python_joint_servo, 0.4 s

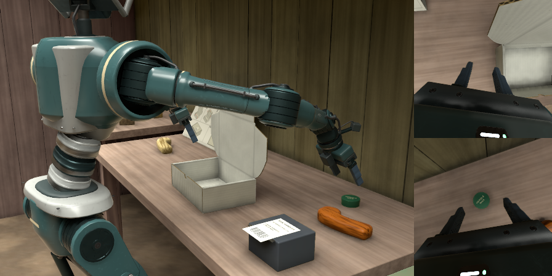R joints 75 49 -93 68 62 -49 48, 645 -396 102, 51 -14 -85, -27 -96 -1, 88. L joints 83 48 -98 110 67 -60 36, 494 151 147, 35 -21 -91, -53 -85 0, 46. Torso joints 428. Base. Camera -479 -1074 543, 63 74 -25, 76 -65 -1
right.servo_j([1.310, 0.848, -1.615, 1.185, 1.087, -0.860, 0.833])
right.gripper.move(0.088)
left.servo_j([1.454, 0.842, -1.706, 1.917, 1.173, -1.042, 0.627])
left.gripper.move(0.046)
torso.move(0.428)
base.move(0.000, 0.000, 0.000)

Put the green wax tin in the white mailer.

right.servo_j([1.276, 0.792, -1.630, 1.103, 1.085, -0.807, 0.831])
left.servo_j([1.454, 0.841, -1.706, 1.915, 1.175, -1.042, 0.625])
